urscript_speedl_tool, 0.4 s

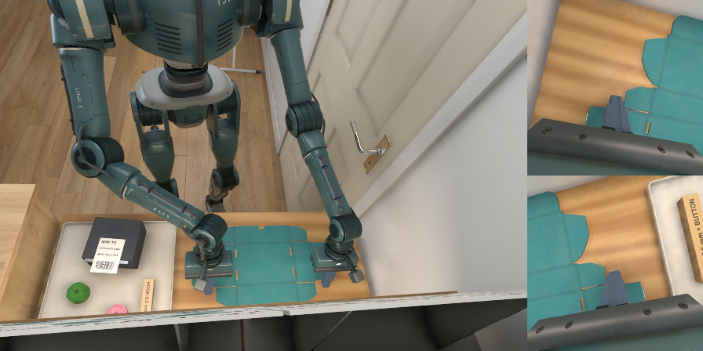R -7 841 188, 3 93 -38, -100 -1 -10, 0. L 312 841 217, 4 93 -37, -100 1 -9, 0. Base. Camera 875, 14 83 54, 99 -16 0

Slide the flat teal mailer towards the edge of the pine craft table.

speedl(in_tool([-0.021, -0.003, 0.041, 0.00, 0.00, 0.00]), a=5) # right
rq_move(254) # right
speedl(in_tool([-0.020, 0.005, 0.041, -0.01, 0.00, 0.02]), a=5) # left
rq_move(253) # left
set_base([0.000, 0.000, 0.000])
